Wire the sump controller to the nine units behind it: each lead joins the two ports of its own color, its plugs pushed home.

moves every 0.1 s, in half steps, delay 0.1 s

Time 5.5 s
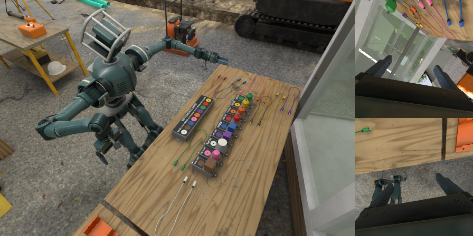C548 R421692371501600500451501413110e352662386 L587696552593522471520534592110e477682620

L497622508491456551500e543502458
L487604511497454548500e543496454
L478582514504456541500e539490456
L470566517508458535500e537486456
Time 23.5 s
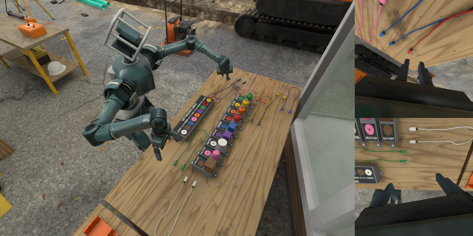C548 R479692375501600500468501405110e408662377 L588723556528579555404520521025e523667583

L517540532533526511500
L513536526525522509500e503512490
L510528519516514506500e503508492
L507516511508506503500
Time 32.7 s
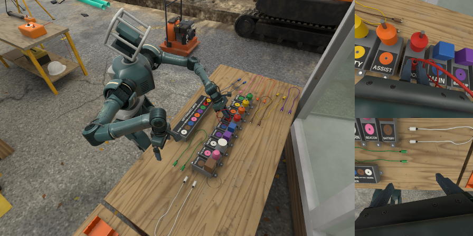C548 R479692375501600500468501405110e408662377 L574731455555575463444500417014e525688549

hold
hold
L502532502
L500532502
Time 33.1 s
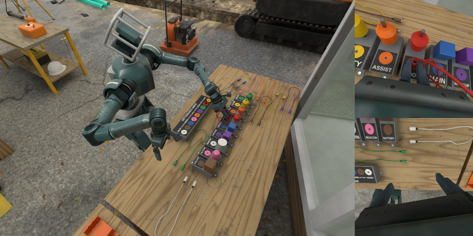C548 R479692375501600500468501405110e408662377 L574732455555575463444500417014e525689549

L500538502
L500542502
L500548502
L500552502
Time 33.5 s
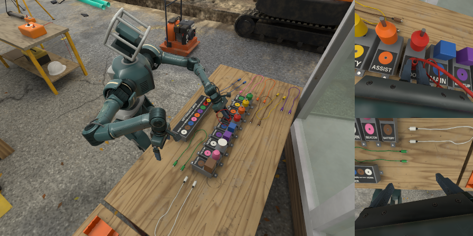C548 R478692375501600500468501405110e408662377 L574732455556574462444500417014e525689549

L500556502
L500556504
L500556504
L498558504
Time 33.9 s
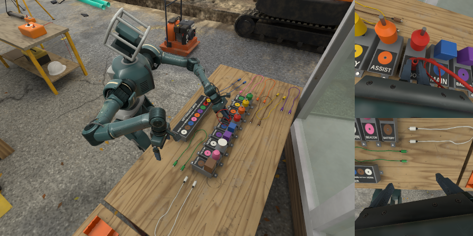C548 R478692375501600500468501405110e408662377 L574733455556573461444499417014e524690549

L498558504
hold
hold
L498544504
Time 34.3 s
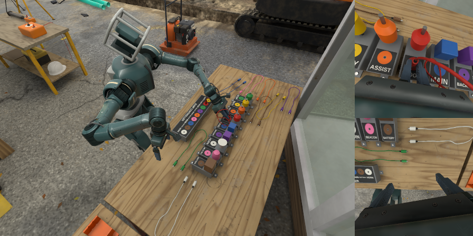C548 R478692375501600500468501405110e408662377 L574733455556573461444499417014e524691550

L498536502
L500528502509500509500
L500522502
hold
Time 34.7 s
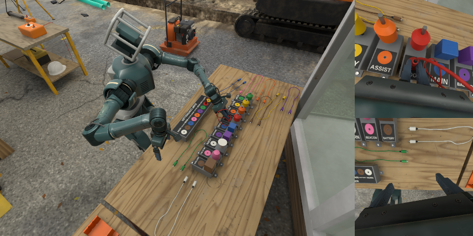C548 R479692375501600500468501405110e408662377 L574733455555575463444500417014e524690549

hold
L500514502
L500508502
L500506502
hold
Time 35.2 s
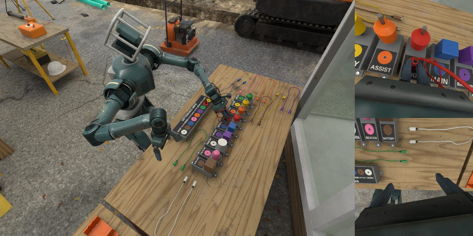C548 R479692375501600500468501405110e408662377 L574733455554575463444500417014e524690549

hold
L500502502
L500500502
hold
hold
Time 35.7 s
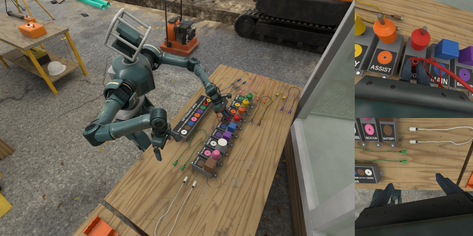C548 R479692375501600501468501405110e408662377 L574733455554576464444500417014e524690548

L500498502
hold
hold
L500498502500500500511
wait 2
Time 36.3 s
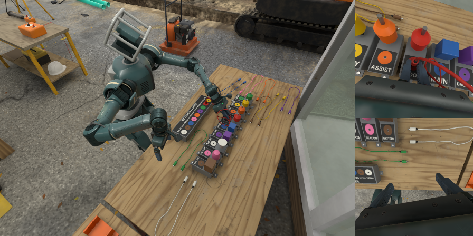C548 R479692375501600501468501405110e408662377 L575733455554576464444500417021e524690548

hold
L496492500502500500500
L494480503504502500500
L489458505510508501500
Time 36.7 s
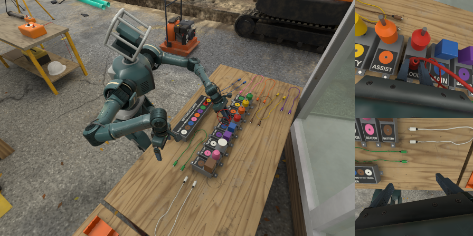C548 R479692375501600500468501405110e408662377 L574733455554577465444500417025e525689548

L485434509518516500500
L485420512526526501500e504440496
Re500500500 L490418521534532500500e501432492
L500432534540536500500
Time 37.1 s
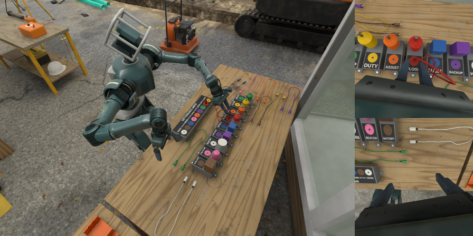C548 R479692375501600501468501405110e408662377 L571718458549582470433514427025e525681548

L513460552542536500500
L527488569540536498500
L540510584540538498500
L543520593542538498500
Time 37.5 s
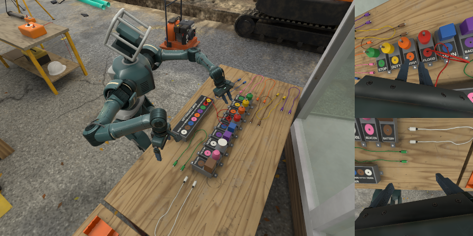C548 R479692375501600501468501405110e408662377 L576711470545588484417534455025e526671550

L545522593542538498500e502490534
L545518593542538498500
L545514595542536498500
L544512597542536498500
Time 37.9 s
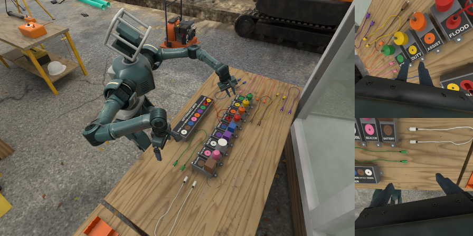C548 R479692375501600501468501405110e408662377 L584715488544590498411544488025e526670557

L545512595540538498500
L545512595540538498500e500496534
L545512595542536498500e499490530
L545510593542536498500
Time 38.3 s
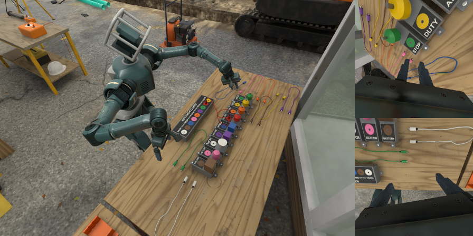C548 R479692375501600501468501405110e408662377 L596718512549586515415542531025e526669565

L545510593542538498500
L545516593542538498500
L543522591540536498500
L541532589540536498500
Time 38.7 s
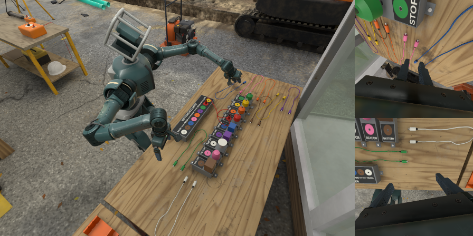C548 R479692375501600501468501405110e408662377 L605720529555579526427531561025e525669573

L542540585542536498500e493514533
L536544576538534498500e495516528
L531542566530528497500e496514524
L525534551522520498500
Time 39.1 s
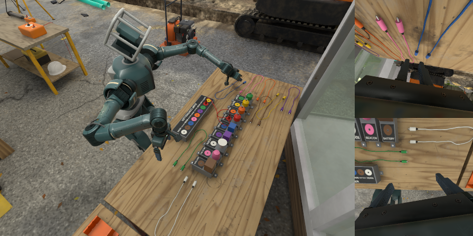C548 R479692375501600501468501405110e408662377 L614730549565568533449507586025e524673580

L517522532512512499500
L506512517506504501500
L501504506
hold
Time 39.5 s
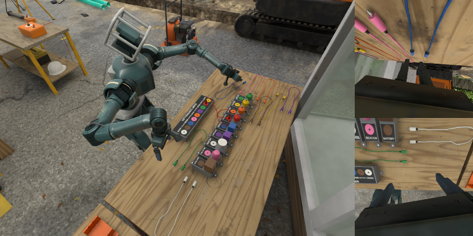C548 R479692375501600500468501405110e408662377 L618734555568565534456499590025e524675582

hold
hold
L510506503500502498507
L523516508
L539528514498502500500
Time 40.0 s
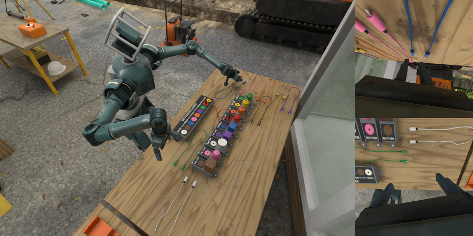C548 R479692375501600501468501405110e408662377 L619735556569564534457499590031e524675582

L549538517498504500500
L547540517
L539536514500502498500
L525526509
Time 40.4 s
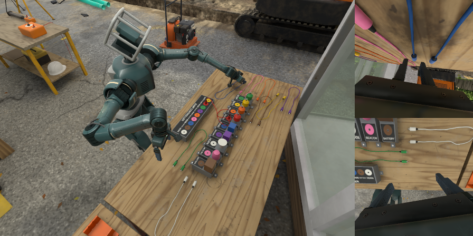C548 R479692375501600500468501405110e408662377 L628742559569565532458500591032e525683574

L512518505
hold
hold
L500500498
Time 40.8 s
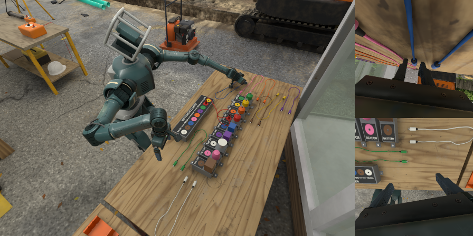C548 R479692375501600500468501405110e408662377 L631746560570564532458500591032e525688569

hold
L500500500500500500468
L500502500
L498504498
L498504498
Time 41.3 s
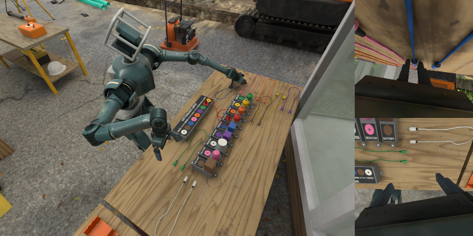C548 R479692375501600500468501405110e408662377 L631747560570564532458500591016e525688569

hold
hold
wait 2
L498488500498500498500
L498468500494498495500
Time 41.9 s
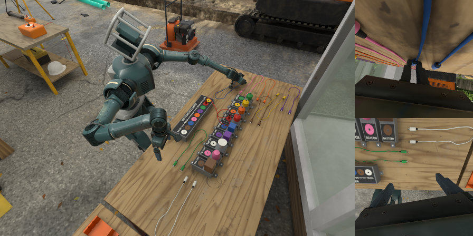C548 R479692375501600501468501405110e408662377 L631747560570564532459500591013e525688569

L494436497487492493500
L489410491479488488500
Re502500500 L483390486472484481500e490436559
L478380484464482476500e484434561
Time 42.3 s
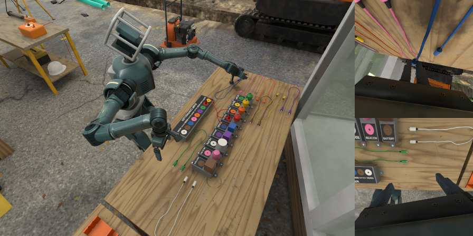C548 R479692375501600501468501405110e408662377 L629731558573562529453515587013e525680577

L472380479460480476500
L469386473458480476500
L456404461458482480500
L441426450457486484500
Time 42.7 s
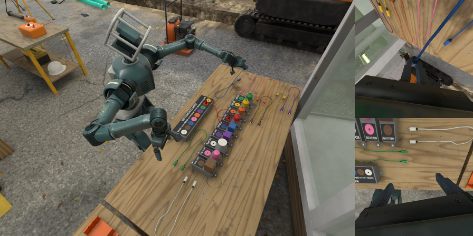C548 R479692375501600501468501405110e408662377 L622705553580556522448548570013e521668589

L422452434457490490500
L409470422456494494500
L402478416456496495500
L400482413454496497500e490496517
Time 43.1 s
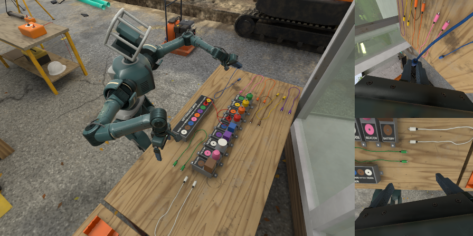C548 R479692375501600501468501405110e408662377 L604694539583555508448571547013e517665597

L400484413454496499500e495496508
L399484411454498501500e500498498
L399484411451498503500
L401486409451496505500
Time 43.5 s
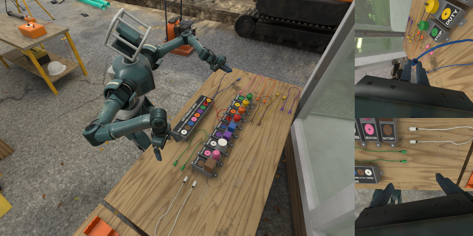C548 R479692375501600501468501405110e408662377 L585691523583555493448582522013e516665599

L403498408453494509500
L407514406452494515500
L413530405454492519500e526512444
L417544403457490524500
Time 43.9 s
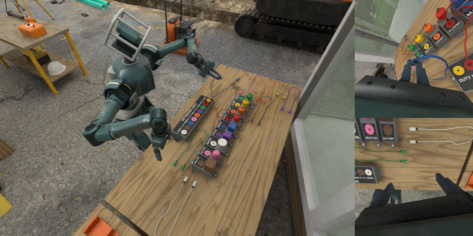C548 R479692375501600500468501405110e408662377 L561690501579555474440579485013e519667593

L420552401461486528500
L422556401463484530500
L422556401462482532500
L421556403464478533500
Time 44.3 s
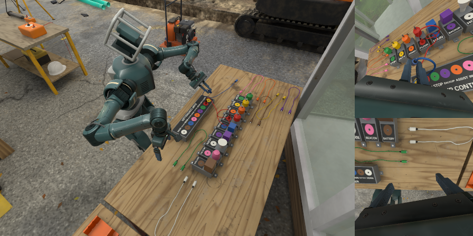C548 R479692375501600500468501405110e408662377 L543702480569563464428556458013e525673576

L421554405466474533500e502548398
L423554406468472533500e493550397
L425558412471468531500e482556398
L432560423475466530500e475554407
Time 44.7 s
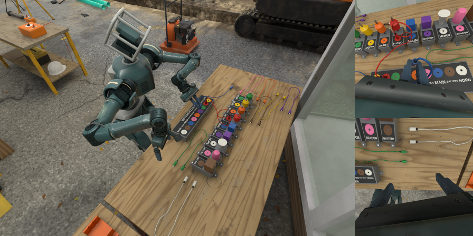C548 R479692375501600500468501405110e408662377 L525713460559571461428523434013e526683553

L443558444481470524500
L457554465486476519500
L473542485493484513500
L488528499497492508500
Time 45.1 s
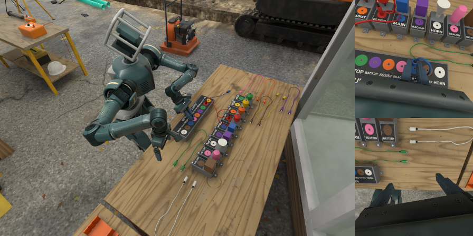C548 R479692375501600501468501405110e408662377 L515724449554575463441503420013e520695537

L496514502
hold
hold
L494504499
L490508499
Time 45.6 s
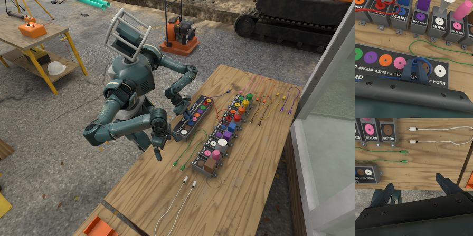C548 R479692375501600500468501405110e408662377 L513728449553577464443500418013e519697536

L492510499
L496510500
L498508500
hold
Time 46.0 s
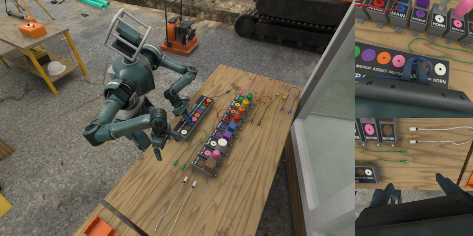C548 R479692375501600500468501405110e408662377 L512730449553577463443500418014e519699535

hold
L500502500
L500508500
L500512500
L500516500502498500500
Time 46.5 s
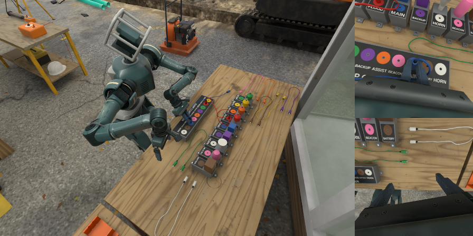C548 R479692375501600500468501405110e408662377 L512730449553576463443500418013e519699535

L500520500
L500524500502500502500
L500528500
L500530500
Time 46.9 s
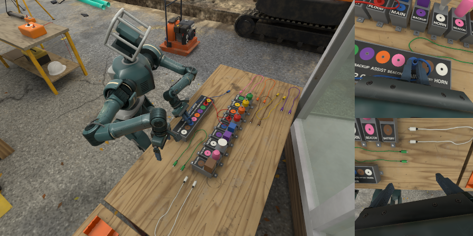C548 R479692375501600500468501405110e408662377 L512732449555575464444500417013e518700535

L500534500
L500538502
L500540502
hold
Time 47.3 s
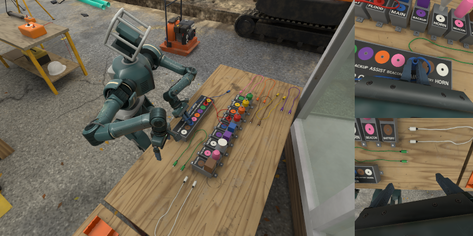C548 R479692375501600500468501405110e408662377 L512732449556574462444500417014e518701536

hold
hold
L498526502
L498518500
L498510500
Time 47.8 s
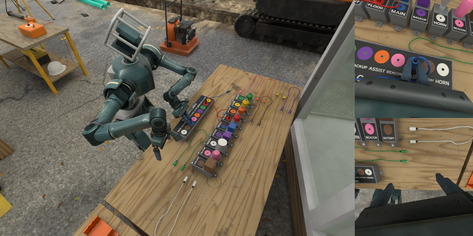C548 R479692375501600500468501405110e408662377 L512733449556574462444499417013e518701536

L498504500
hold
hold
L498500500
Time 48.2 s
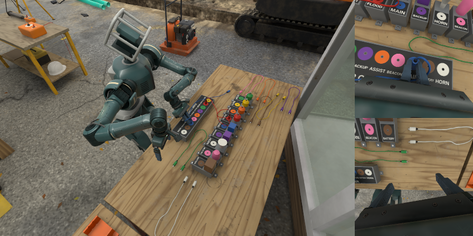C548 R479692375501600500468501405110e408662377 L512733449554576464444500417013e518701535

L498498500
hold
hold
L498498500500500500512
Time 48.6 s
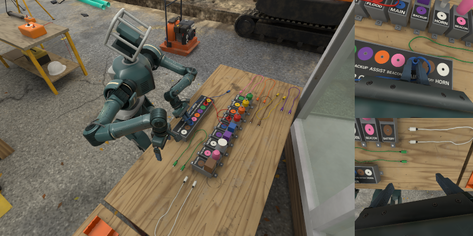C548 R479692375501600500468501405110e408662377 L512733449553577464444500417013e518701535

hold
hold
hold
L500494502500502500500
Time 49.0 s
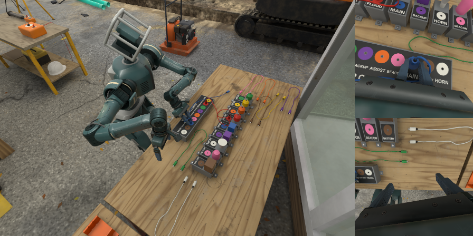C548 R479692375501600500468501405110e408662377 L512732449553576464444500417025e518700535

L496480504502504500500
L491458507506510497500
L485434509511520493500
L487418513517528488500e514436497
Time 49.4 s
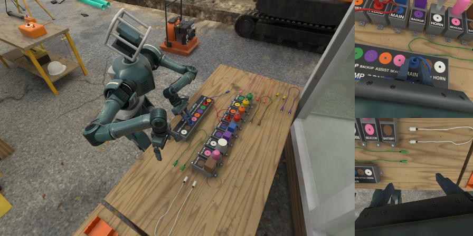C548 R479692375501600501468501405110e408662377 L510726450553577463439504421025e519698535

L496412520526534485500
L513422531532536483500
L535442548536536484500e520422542
L556464562540532484500e518420558
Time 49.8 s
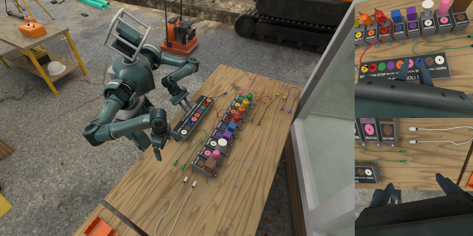C548 R479692375501600501468501405110e408662377 L511709456553577465423527442025e522684536

L569482571544528486500e515438568
L573494576546526487500
L574500578547524489500
L574504578549524491500
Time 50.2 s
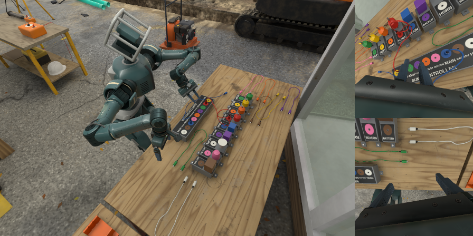C548 R479692375501600501468501405110e408662377 L524706469557579477419549468025e525670550

L574506578549522491500
L575508576549522493500
L573510576551522497500e498480542
L573510576550522499500e496480536
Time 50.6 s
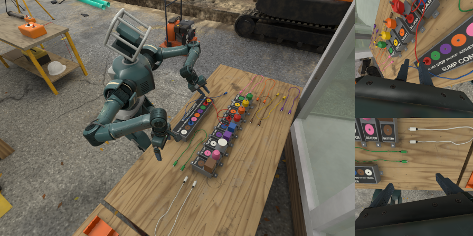C548 R479692375501600501468501405110e408662377 L543708488561579499421561507025e526666562

L573510576550520499500e495480528
L573512574552520501500
L571516574552520505500
L567526569550520507500
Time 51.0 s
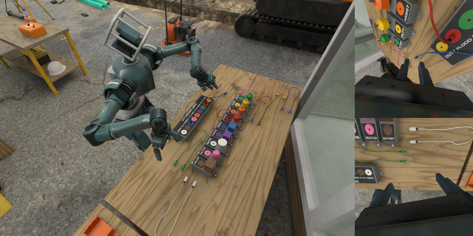C548 R479692375501600501468501405110e408662377 L559710504563575520425551541025e525662568

L562540565549520511500
L556556558549520515500
L551568553547522517500
L545572547543520516500e506524483
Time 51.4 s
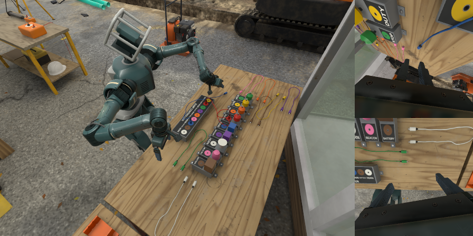C548 R479692375501600500468501405110e408662377 L571718516561570536429529564025e525664570

L540564540535516514500e504518482
L531548531525510511500e503522486
L520532520513506507500e502524498
L509516509506504503500e502518500
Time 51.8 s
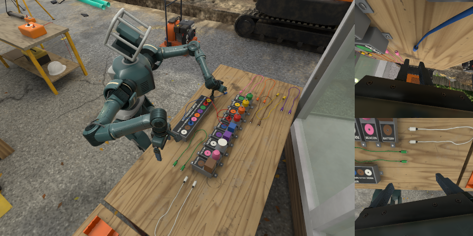C548 R479692375501600501468501405110e408662377 L581733525559565548436501577025e526669567

L504506504
hold
hold
hold
L504512502495500506500
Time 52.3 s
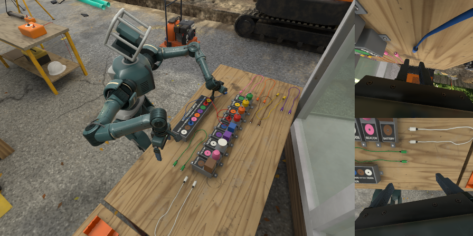C548 R479692375501600500468501405110e408662377 L582734526560564548437500578025e526671567

L511526507489500511500
L517542512486500517500
L519550512486502517500
L515544510491502509500
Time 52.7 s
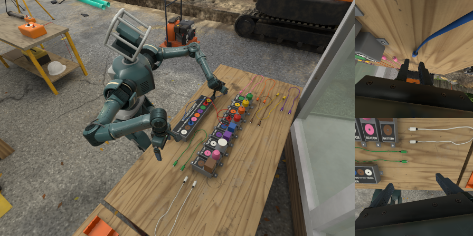C548 R479692375501600500468501405110e408662377 L584740528554571544437500578025e526674569

L509528507496500504500
L504514504
hold
hold
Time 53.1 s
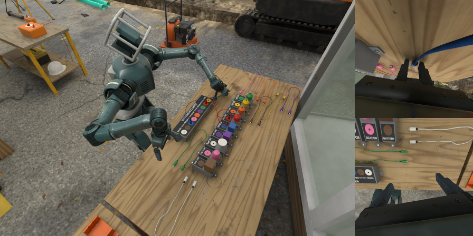C548 R479692375501600501468501405110e408662377 L586746529551576541438500578025e526678571

hold
L500498500500500500475
hold
hold
hold
